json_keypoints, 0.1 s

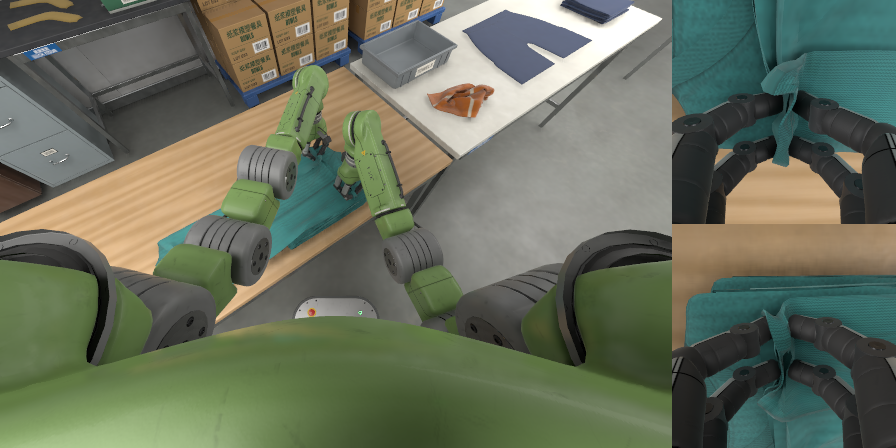R 496 -44 876, -5 7 -100, -60 80 8, 3, tips 18 -10 144, 18 9 144, -18 9 144, -18 -10 144. L 656 84 875, -5 6 -100, -60 80 8, 2, tips 19 11 144, 18 -7 143, -18 -8 143, -18 9 144. Base. Head 0 66. Camera 92 1 1516, 41 0 -91, 0 -100 0
{"right": {"points": [501.6, -51.9, 995.3, 503.0, -53.1, 874.7, 489.2, -34.7, 876.6], "thumb": [18.1, -10.3, 144.1], "index": [18.4, 8.8, 143.6], "middle": [-18.4, 9.1, 143.7], "ring": [-18.4, -9.7, 144.1]}, "left": {"points": [662.1, 76.2, 994.5, 649.9, 92.4, 875.7, 663.1, 74.9, 874.0], "thumb": [18.7, 10.7, 144.1], "index": [18.4, -7.2, 142.8], "middle": [-18.4, -8.3, 143.3], "ring": [-18.4, 9.0, 143.7]}, "base": [0.0, 0.0, 0.000], "head": [0.001, 1.152]}

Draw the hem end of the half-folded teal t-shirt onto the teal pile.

{"right": {"points": [502.7, -56.0, 1001.0, 503.3, -56.5, 880.6, 491.4, -40.5, 882.1], "thumb": [18.0, 11.0, 132.2], "index": [18.4, -22.0, 124.6], "middle": [-18.4, -22.7, 123.8], "ring": [-18.4, 22.3, 124.0]}, "left": {"points": [663.0, 71.9, 999.9, 651.6, 87.4, 881.1, 663.6, 71.5, 879.5], "thumb": [18.2, -11.0, 132.1], "index": [18.4, 21.8, 124.7], "middle": [-18.4, 21.4, 125.1], "ring": [-18.4, -22.0, 124.5]}, "base": [-0.1, 0.0, 0.000], "head": [0.002, 1.150]}
